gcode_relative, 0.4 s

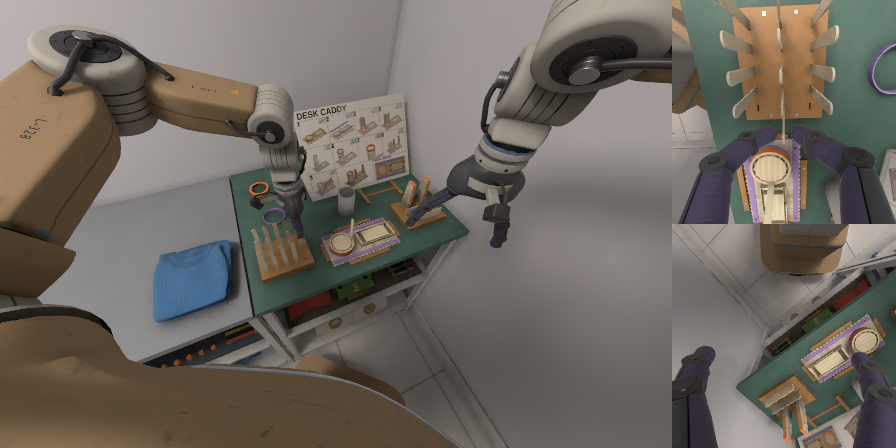R 399 -94 267, 0 0 -100, 0 100 0, 126, tips 0 -74 146, 0 74 147. L 416 245 115, 0 0 -100, 75 66 0, 12, tips 0 15 146, 0 -14 146. Base. Head 19 50. Camera 94 26 587, 61 21 -77, 32 -95 0

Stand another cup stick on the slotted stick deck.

T1 G91 G1 X-0.3 Y0.0 Z0.1
T2 G91 G1 X0.8 Y-1.5 Z-0.1 A0.0 B0.0 C0.0 S12.8
